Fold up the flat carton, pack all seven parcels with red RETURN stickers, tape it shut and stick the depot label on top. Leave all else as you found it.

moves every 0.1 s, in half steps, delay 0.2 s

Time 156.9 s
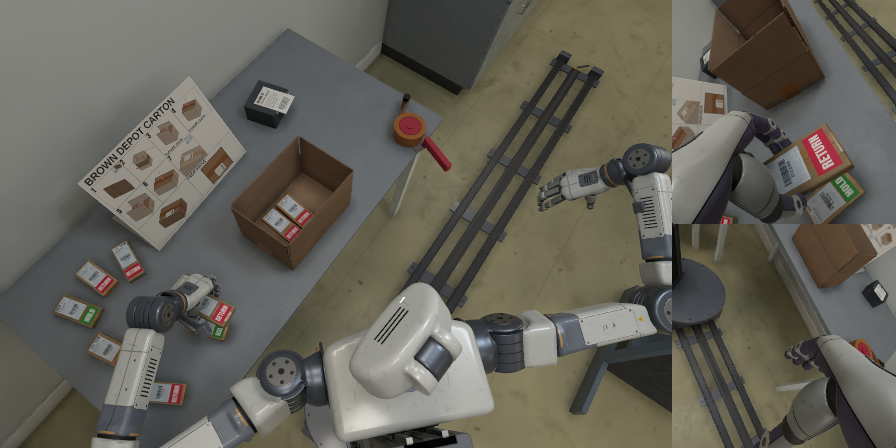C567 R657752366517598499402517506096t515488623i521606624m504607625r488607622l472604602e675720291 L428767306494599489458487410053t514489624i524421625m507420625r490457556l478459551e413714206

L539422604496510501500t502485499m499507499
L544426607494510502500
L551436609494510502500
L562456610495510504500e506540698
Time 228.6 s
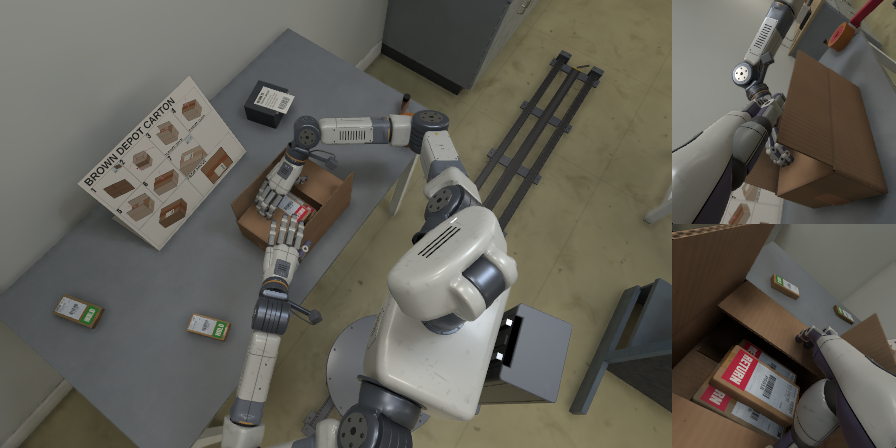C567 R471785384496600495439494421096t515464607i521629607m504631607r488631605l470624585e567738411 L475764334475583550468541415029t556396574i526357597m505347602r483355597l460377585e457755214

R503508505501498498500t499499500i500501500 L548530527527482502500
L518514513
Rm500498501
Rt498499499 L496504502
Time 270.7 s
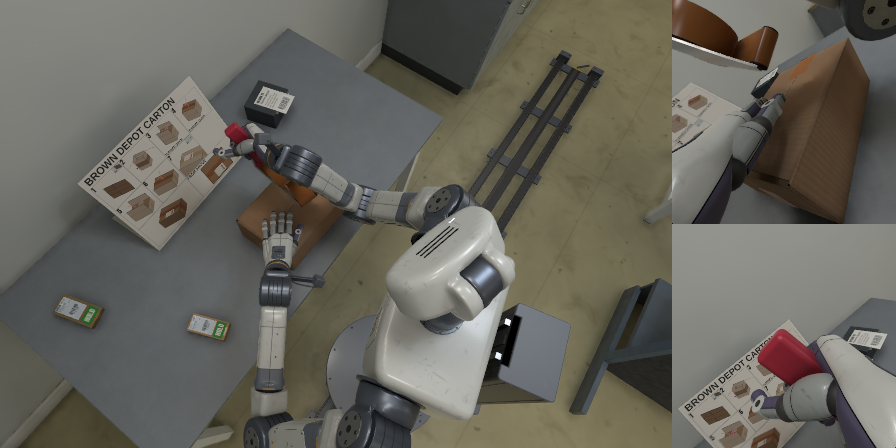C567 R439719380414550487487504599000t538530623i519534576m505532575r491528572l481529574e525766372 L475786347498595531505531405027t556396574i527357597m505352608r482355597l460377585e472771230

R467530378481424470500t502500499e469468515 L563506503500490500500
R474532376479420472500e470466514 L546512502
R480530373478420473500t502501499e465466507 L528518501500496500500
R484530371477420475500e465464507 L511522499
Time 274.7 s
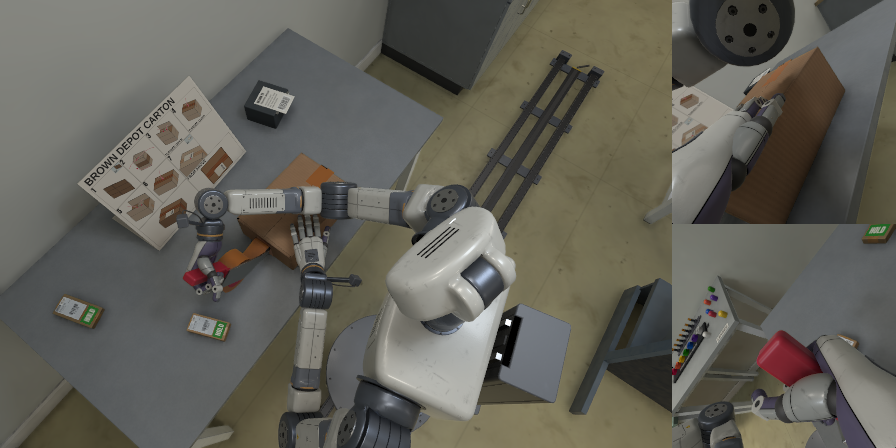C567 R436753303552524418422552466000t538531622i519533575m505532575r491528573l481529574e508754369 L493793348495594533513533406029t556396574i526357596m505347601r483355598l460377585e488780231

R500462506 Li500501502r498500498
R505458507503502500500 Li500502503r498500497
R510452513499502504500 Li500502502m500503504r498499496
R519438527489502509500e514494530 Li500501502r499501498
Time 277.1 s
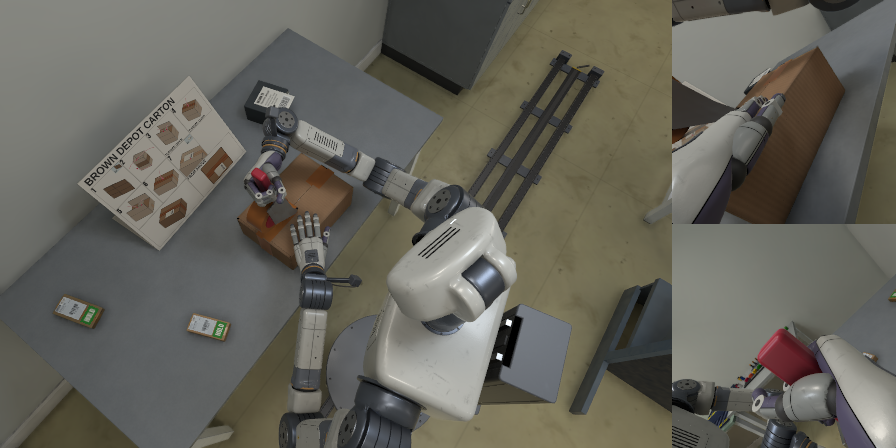C567 R472722350547504412412504453000t538532622i519534576m505532575r491528572l481529574e540761390 L493793348495594533513533406031t556396574i527355593m505346601r483355597l460377585e488780231

R555500578492498504500e545498518 Li499503504m499505506
R554500575490498505500e542496515 Li499502503r499501501
R554500575490498505500e541496514
R555500578490500505500e539494512 Li500501501
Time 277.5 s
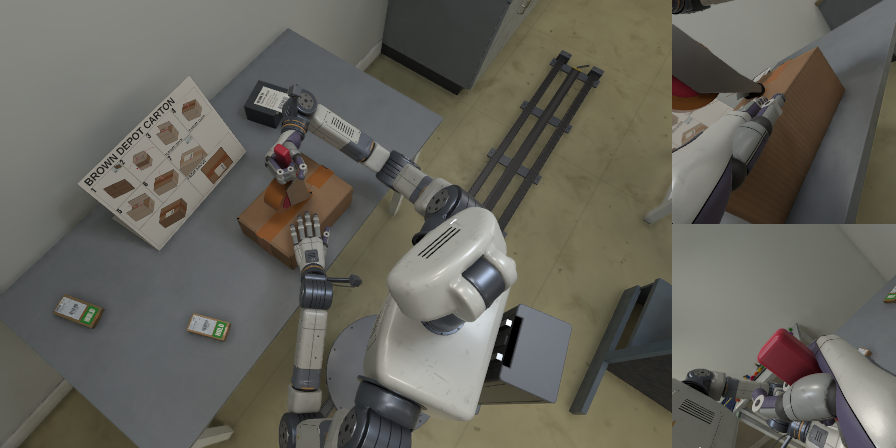C567 R483721365547502412412500453000t538532622i519534576m505532575r491528572l481529574e549760394 L493793348495594533513533406030t556396574i527356595m504346601r483355597l460377585e488780231

R548502570e533494510 Lm499506506r500501501
R531502544e522498505 Lr500501502
R510504516e507502501 Lm500506506
Re501504496 Li500501501
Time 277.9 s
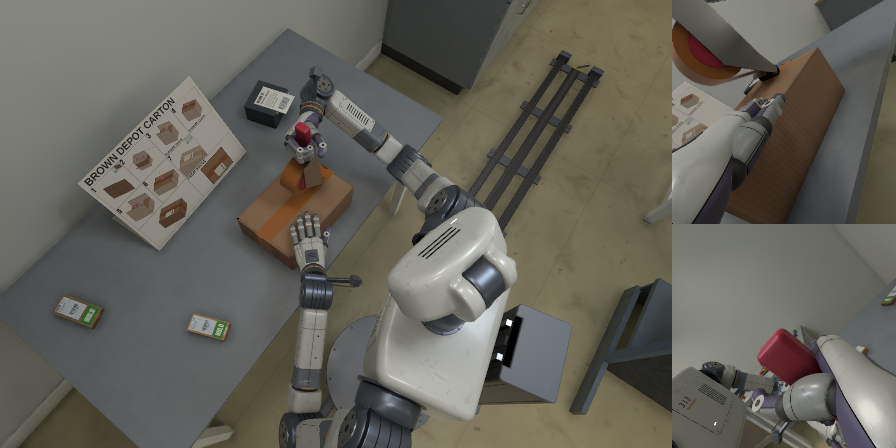C567 R493720378546500411411496454000t538532622i519534576m505532575r491528572l481529574e557758397 L493793348495594533513533407030t556396574i527356596m504346602r482355597l460377585e488780231

Lr500499500
hold
R500498503 Li500501502
R499490504
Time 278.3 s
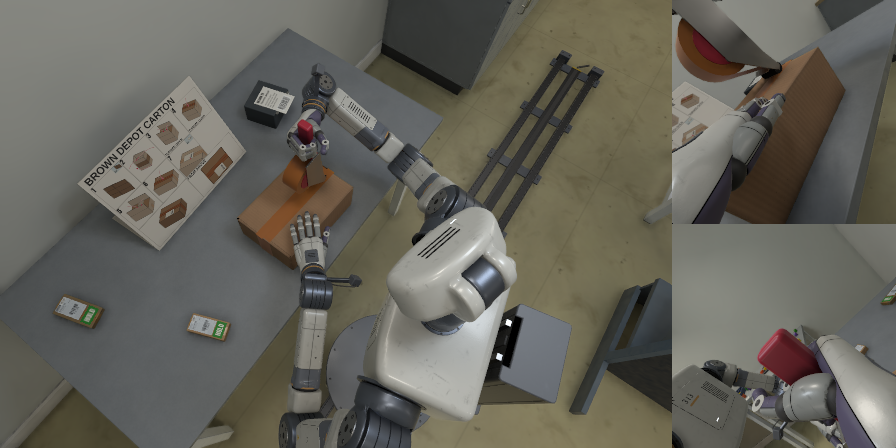C567 R494720379547500412412496453000t538532622i519534576m505532575r491528572l481529574e558758398 L493793348495594533513533407029t556396574i527357596m505347602r482354597l460377585e488780231

R502466510 Li500501501m500506507
R507438514
R516412519497500503500
R519398524
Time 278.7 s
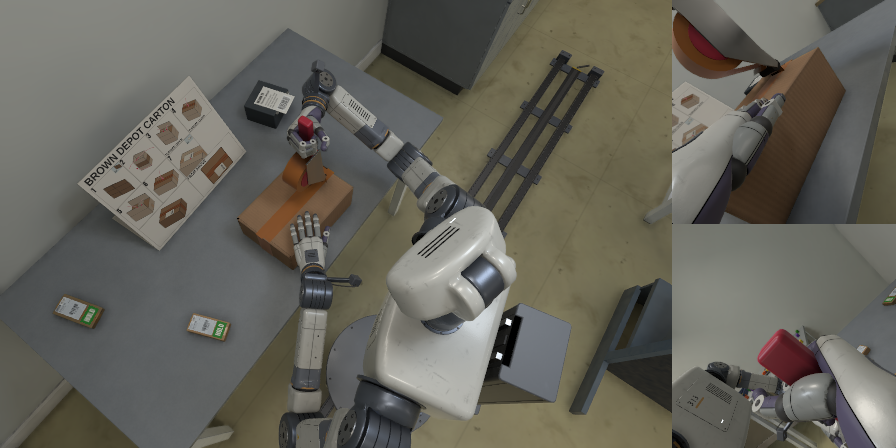C567 R494716380547499412412496453000t538532622i519534576m505532575r491528572l481529574e557757398 L493793348495594533513533407029t556396574i527357597m505347602r482355598l460377585e488780231

R517408523 L500502500r500499498
R511434518 L500496500m499505506
R505466510 L500480500i500500501m499505506r500499498
R502484504 L500464500i500499500m499504505
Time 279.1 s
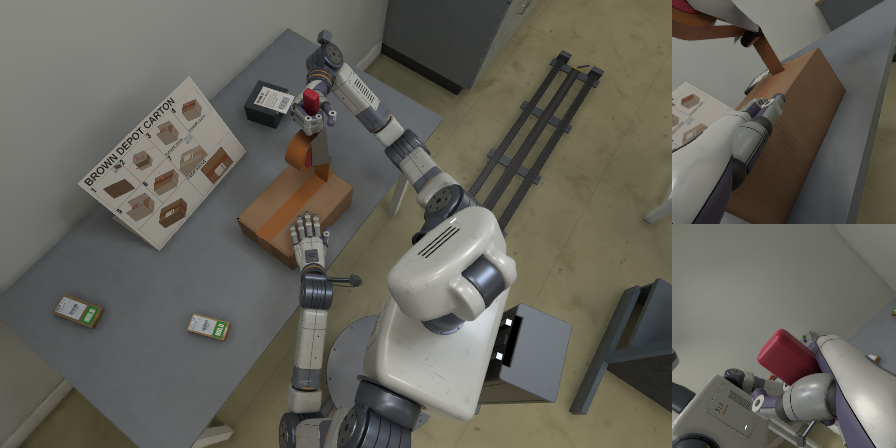C567 R498698384547498412412494453000t538532622i519534576m505532575r491528572l481529574e555750404 L493793348495594533513533407029t556396574i527357597m505347603r482356599l460377585e488780231

L499452502r500497496
L500448500i500500499m500496495
L500456500m501494492
L500468500m501494492
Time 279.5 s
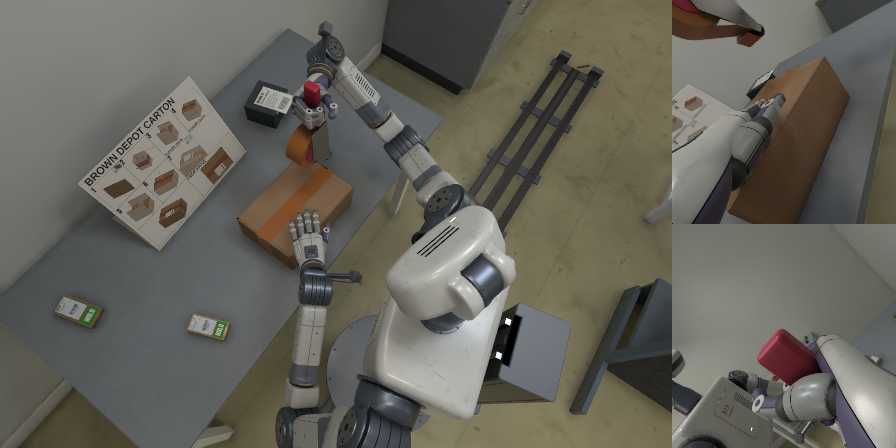C567 R498695385547498412412494453000t538532622i519534576m505532575r491528572l481529574e554748405 L493786348496595531513531406027t556396574i527356597m504351608r483357600l460377585e486779233

L500486500i500501500m500495494
Li500501500m500496495
Li500497496m500498497
Lm500498497
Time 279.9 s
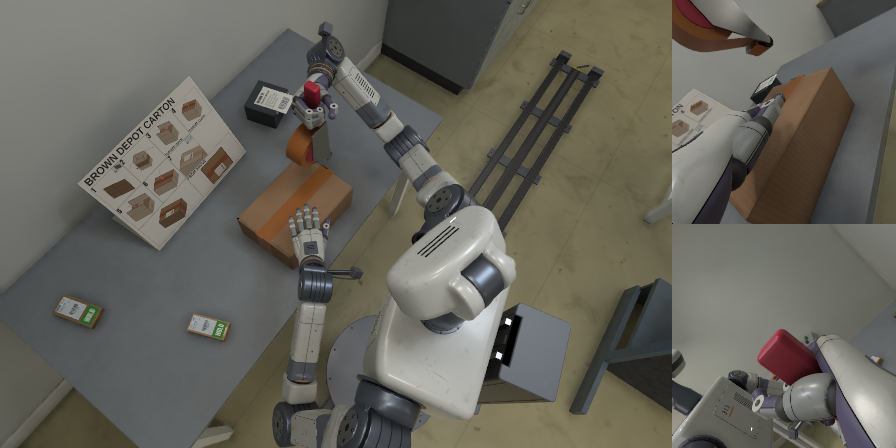C567 R498695385547498412412494453000t538532622i519534576m505532575r491528572l481529574e554748405 L492780348496595531513531406028t556396574i526360601m504347603r483357600l460377585e485778236

hold
Lm500498497
Li500501500
R501498498 L500498497i500497496
R503498497 Lm500496496
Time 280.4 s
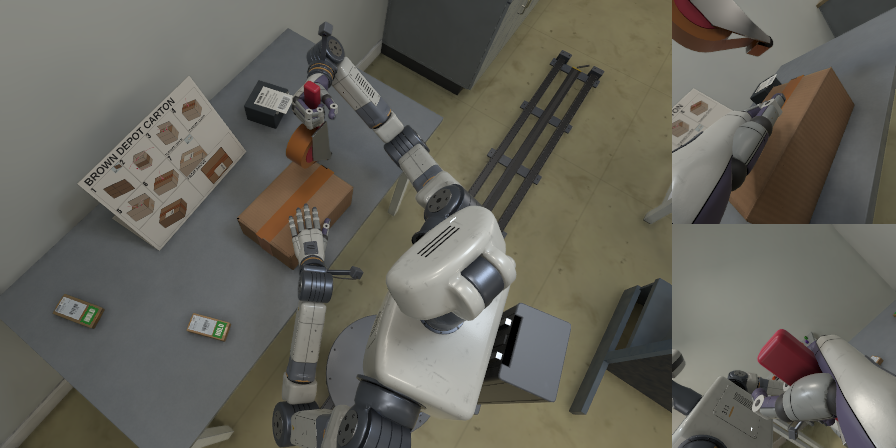C567 R498695385547498412412494453000t538532622i519534576m505532575r491528572l481529574e554748405 L492780348496595531513531406028t556396574i526359600m504347603r483356600l460377585e485778237

hold
L501500498
Li500501500m500501501
Li501497496
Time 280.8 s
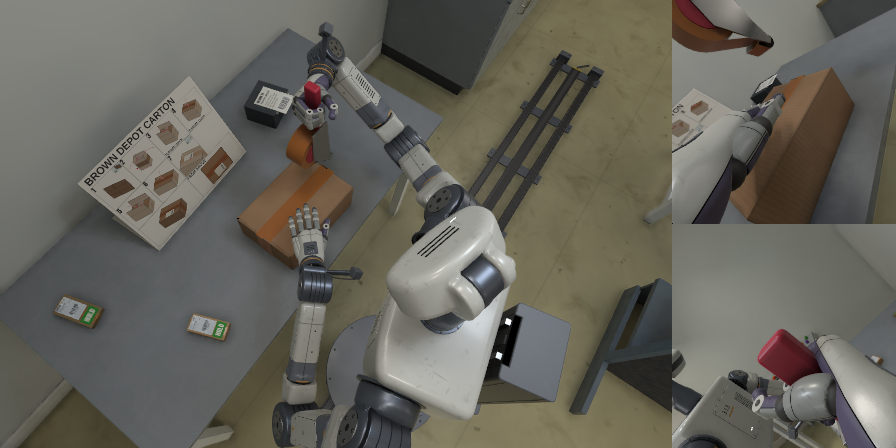C567 R498695385547498412412494453000t538532622i519534576m505532575r491528572l481529574e554748405 L492780347496595531513531406029t556396574i526359601m504346601r483356599l460377585e484778236

B500499500
B499494500
B497487501
B495477502
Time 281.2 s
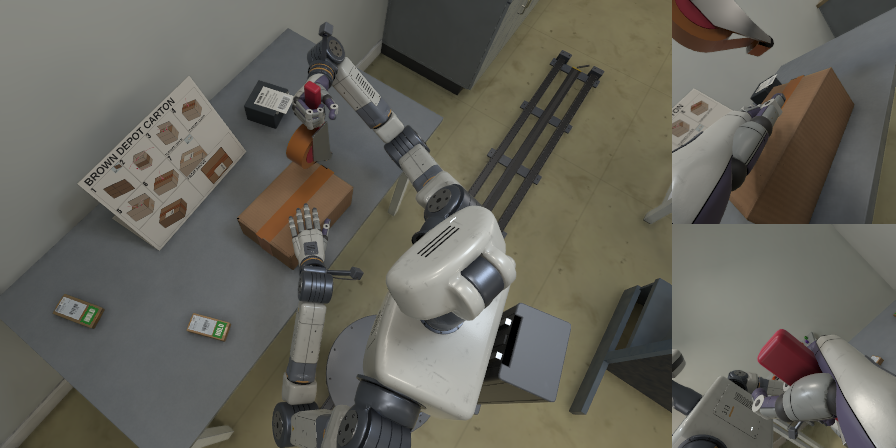C567 R498695385547498412412494453000t538532622i519534576m505532575r491528572l481529574e554748405 L493780347496595531513531406028t556396574i526360601m504346602r483356599l460377585e485778236

Li500501500 B493468502
Li500497496 B491460502
Li500497496 B490453503
B488445504
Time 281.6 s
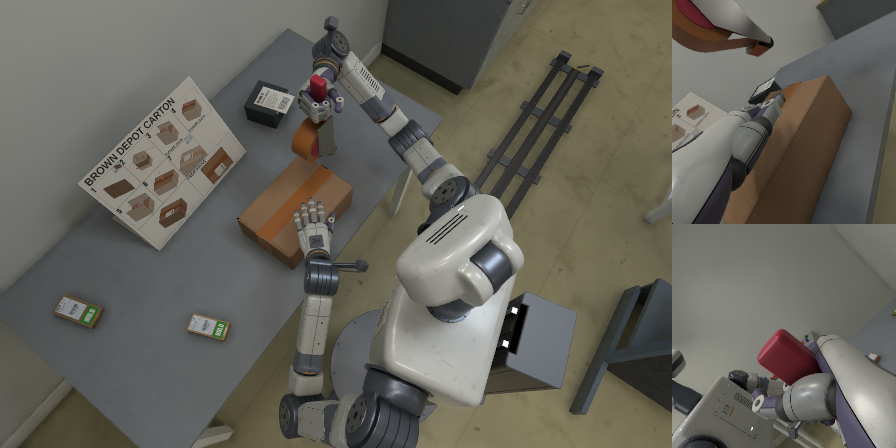C567 R503695391547498412412495453000t538532622i519534576m505532575r491528572l481529574e558748412 L497780354496595531514531406028t556396574i526360601m504346602r483356599l460377585e490778243

B487440504
B485435504
B484432504
B484430505
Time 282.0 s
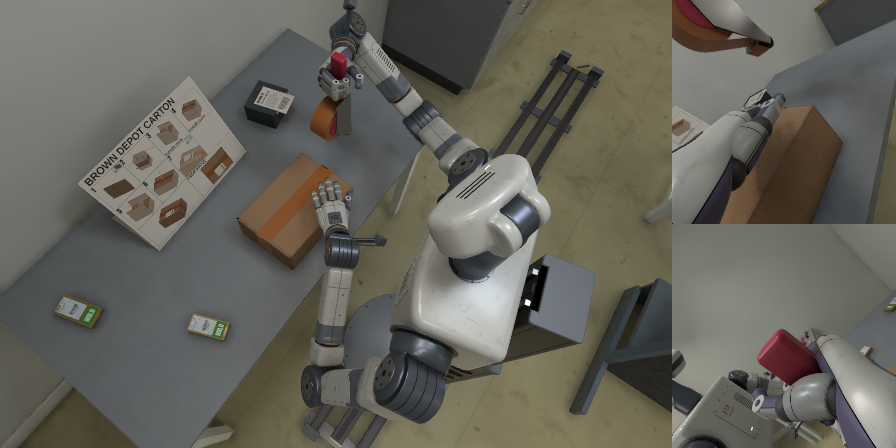C567 R514695408548498412412495452000t538532622i519534576m505532575r491528572l481529574e570748430 L509780371495595531515531406028t556396574i526360601m504346602r483356599l460377585e503778260

B484429505
B483428505
B482429505
B482431505
